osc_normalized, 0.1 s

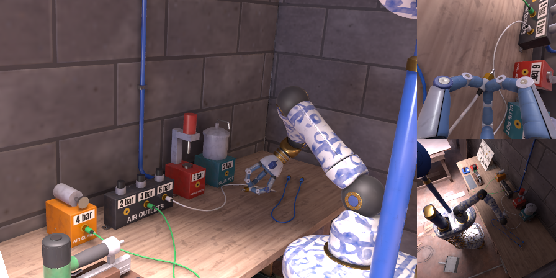R 524 -170 74, 39 56 -73, 92 -20 34, 9, tips 0 -16 133, 6 3 127, -11 9 132. Base. Camera -313 1124 693, 60 -75 -28, -77 -64 6

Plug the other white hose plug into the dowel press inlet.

[0.020, 0.021, -0.001, 0.009, -0.010, -0.111, 1.00, 0.000, 0.000, 0.000, 0.000, 0.000, 0.000, 0.000, 0.000, 0.000, 0.000, 0.000, 0.000]
